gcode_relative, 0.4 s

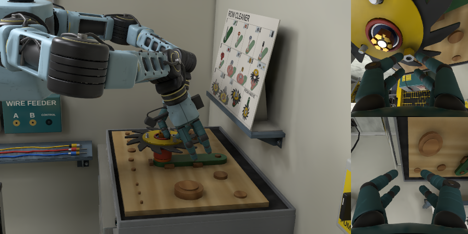R 475 -240 178, 42 0 -91, 0 100 1, 42, tips 19 -29 131, 19 29 131, -19 28 131, -19 -29 131. L 459 -20 132, -15 -34 -93, 92 -39 0, 22, tips 19 19 131, 19 -19 131, -19 -17 130, -19 17 130. Base. Camera 217 -1198 563, 19 93 -30, 98 -19 4

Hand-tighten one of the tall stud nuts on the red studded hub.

T1 G91 G1 X-0.4 Y0.8 Z0.3 A0.0 B0.0 C0.0 S41.3
T2 G91 G1 X11.6 Y3.0 Z0.6 A-0.1 B0.0 C48.1 S22.6
